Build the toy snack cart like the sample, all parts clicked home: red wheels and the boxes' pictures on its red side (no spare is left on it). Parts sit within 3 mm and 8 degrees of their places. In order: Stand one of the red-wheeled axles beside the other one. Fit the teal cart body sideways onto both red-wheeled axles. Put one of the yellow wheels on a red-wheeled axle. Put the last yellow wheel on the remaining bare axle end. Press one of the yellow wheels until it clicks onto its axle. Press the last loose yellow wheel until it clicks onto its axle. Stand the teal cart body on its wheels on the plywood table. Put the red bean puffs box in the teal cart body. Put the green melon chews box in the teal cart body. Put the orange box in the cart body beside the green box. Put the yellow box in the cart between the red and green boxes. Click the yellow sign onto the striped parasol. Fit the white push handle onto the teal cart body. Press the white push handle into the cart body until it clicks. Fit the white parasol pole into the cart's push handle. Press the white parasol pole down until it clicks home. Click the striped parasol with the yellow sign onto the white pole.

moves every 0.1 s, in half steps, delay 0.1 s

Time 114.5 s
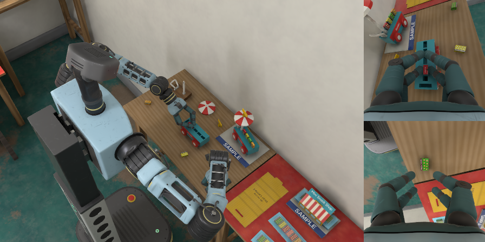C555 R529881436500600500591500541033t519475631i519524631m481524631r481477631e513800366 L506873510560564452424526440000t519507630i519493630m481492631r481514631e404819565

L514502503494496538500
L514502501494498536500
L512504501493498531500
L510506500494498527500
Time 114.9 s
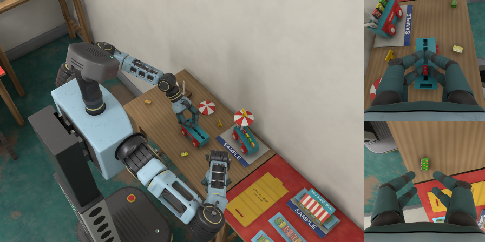C555 R529881436500600500591500541033t519475631i519524631m481524631r481477631e513800366 L508874511547573450422508438000t519507630i519493630m481492631r481514631e411818564

hold
hold
L500498500
hold
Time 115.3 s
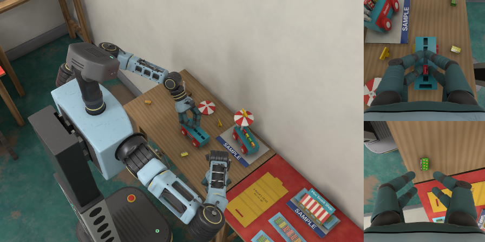C555 R529881436500600500591500541033t519475631i519524631m481524631r481477631e513800366 L509874511542576449422501437000t519507630i519493630m481492631r481514631e415818563

hold
hold
L498504502t500500499i500501499m500503499r500496499
L498506502t500506500i500495500m500497499r500500499
L498506500t500512501i500488501m500490500r500505500
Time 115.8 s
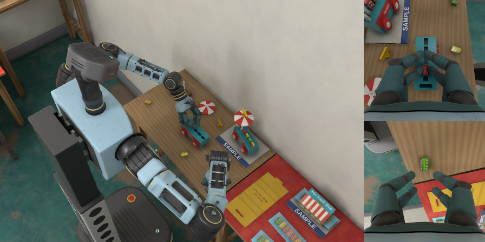C555 R529881436500600500591500541033t519475631i519524631m481524631r481477631e513800366 L509875511542576449422501437000t519508630i519493630m481491631r481514631e415818562

L498500500t500513501i500486501m500488500r500507500
L495488503
L492472506
L489452514i500498500e492472517
